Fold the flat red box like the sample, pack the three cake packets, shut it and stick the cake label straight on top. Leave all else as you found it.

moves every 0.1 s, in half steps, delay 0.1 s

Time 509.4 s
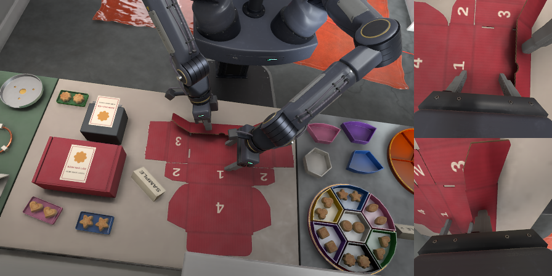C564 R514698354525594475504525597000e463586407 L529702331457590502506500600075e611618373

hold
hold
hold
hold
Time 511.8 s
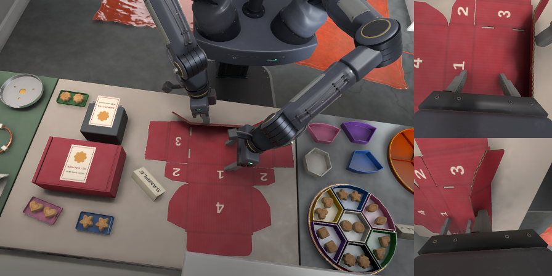C564 R511691362524596482504517598000e461580418 L529702331457590502506500600075e611617374

R457504580515500501540e480488549
R443516569515500501540e480496543
R433524561515500503540
R432526555513498503540
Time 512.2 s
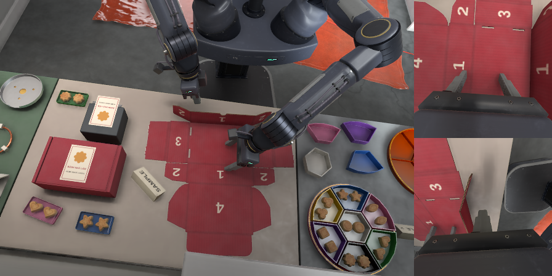C564 R501693378522597492504507600000e457579427 L529702331457590502506500600075e611617374

R436524546513500501540
R453514510508500500540
R471504467502500502540
R481500449500500502526
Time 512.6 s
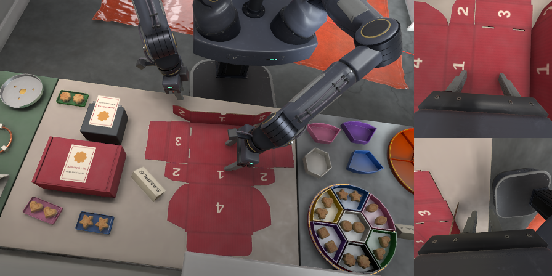C564 R489697383521598499504500600041e453581429 L529702331457590502506500600075e611617374

R483500446
R489500445
R495500444
R510500449
